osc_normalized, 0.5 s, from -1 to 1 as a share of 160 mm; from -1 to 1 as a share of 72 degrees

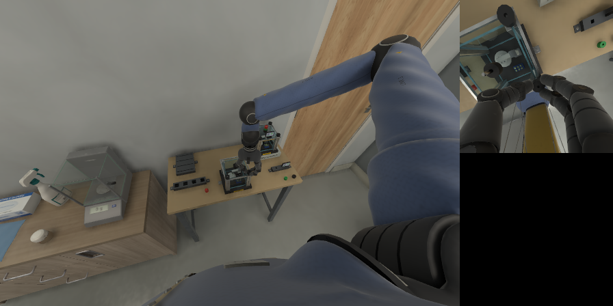R 582 -245 164, -2 -6 -100, -45 -89 6, 11, tips 0 -17 175, 15 16 177, -15 17 177. Base. Head -14 48. Camera 134 -27 858, 64 -16 -75, -25 -97 0

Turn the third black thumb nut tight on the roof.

[0.010, -0.016, 0.000, 0.003, -0.002, -0.740, 0.99, 0.000, 0.000, 0.000, 0.000, 0.000, 0.000, 0.000, 0.000, 0.000, 0.000, 0.000, 0.000, 0.000, 0.000]
